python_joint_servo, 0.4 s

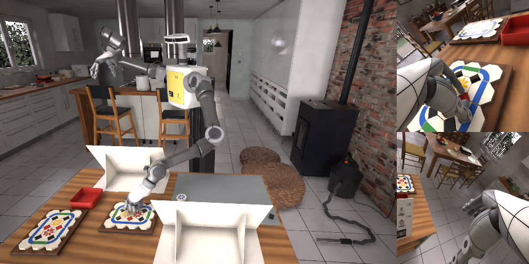R joints 94 59 -48 108 -101 102 -114, 549 -119 1444, 0 0 -100, 100 0 0, 104, tips 9 -10 133, 25 112 135, 7 113 135, -11 113 131. L joints 17 50 -34 82 37 -36 43, 651 456 880, 6 -20 -98, -99 -17 -3, 6, tips 17 -36 123, 18 -67 124, 7 -49 68, -11 -47 60. Torso joints 916. Base. Camera 893 1291 1609, -56 -74 -37, -80 60 1
right.servo_j([1.649, 1.029, -0.842, 1.876, -1.771, 1.778, -1.998])
right.gripper.move(0.104)
right.move_thumb(0.009, -0.010, 0.133)
right.move_index(0.025, 0.112, 0.135)
right.move_middle(0.007, 0.113, 0.135)
right.move_ring(-0.011, 0.113, 0.131)
left.servo_j([0.290, 0.875, -0.591, 1.428, 0.648, -0.622, 0.743])
left.gripper.move(0.006)
left.move_thumb(0.017, -0.036, 0.123)
left.move_index(0.018, -0.067, 0.124)
left.move_middle(0.007, -0.049, 0.068)
left.move_ring(-0.011, -0.047, 0.060)
torso.move(0.916)
base.move(0.000, 0.000, 0.000)

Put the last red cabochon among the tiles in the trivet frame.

left.gripper.move(0.008)
left.move_thumb(0.017, -0.033, 0.123)
left.move_index(0.018, -0.068, 0.124)
left.move_middle(0.007, -0.048, 0.068)
left.move_ring(-0.011, -0.047, 0.061)
